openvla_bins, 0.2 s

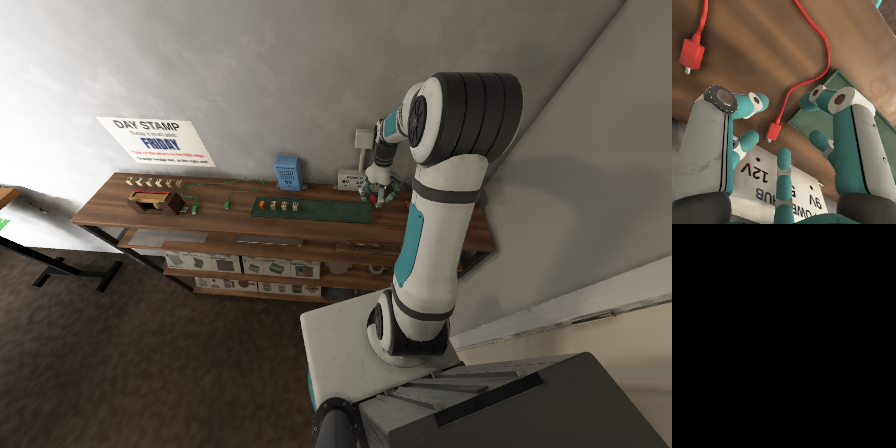R 154 -103 841, 0 65 76, -95 -24 21, 64, tips 0 -40 147, 38 -13 146, 23 32 146, -24 33 146, -38 -12 146. Base. Camera 683, 0 -57 -82

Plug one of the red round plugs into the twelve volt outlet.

129 129 126 117 127 127 104 128 128 128 128 128 128 128 128 128 128 128 128 128 128 128 128 128 128
